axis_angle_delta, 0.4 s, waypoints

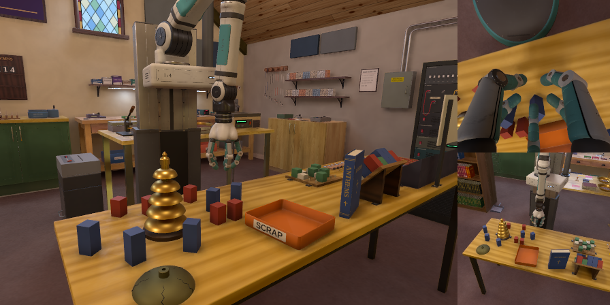R 318 106 826, 0 0 -100, 84 54 0, 47, tips 0 -32 147, 30 -10 147, 18 26 147, -18 25 147, -30 -10 146. Camera 1189 -279 1055, -89 41 -19, 42 91 2

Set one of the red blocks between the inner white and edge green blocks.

position: 2.4 -14.7 -0.2; rotation: -0.02 -0.03 1.00 6.1; gripper: 4.7; thumb: 0.0 0.1 0.0; index: -0.1 0.1 0.0; middle: 0.0 0.0 0.0; ring: 0.0 0.0 0.0; little: 0.0 0.1 0.0
